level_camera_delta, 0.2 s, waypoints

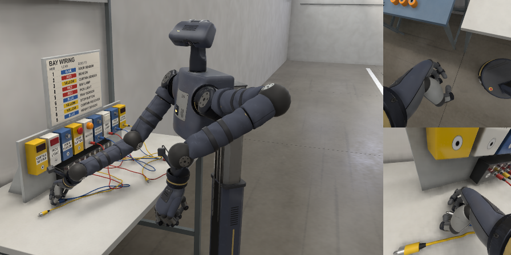R -596 802 1494, -42 88 -21, -45 -1 89, 17, tips 17 25 107, 17 69 108, 6 44 75, -10 40 65, -22 39 60. L -33 594 1018, 38 84 38, 74 -53 42, 10, tips 17 -29 107, 17 -65 108, 7 -43 74, -10 -40 66, -21 -39 59. Base. Camera 803, 1 29 96, 100 -2 0

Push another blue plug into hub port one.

R511503505500500500501t500500500i500500500m500500500r500500501l500500500 L500500500500500500501t500501499i500500500m500499500r500500500l500500500 B500500500
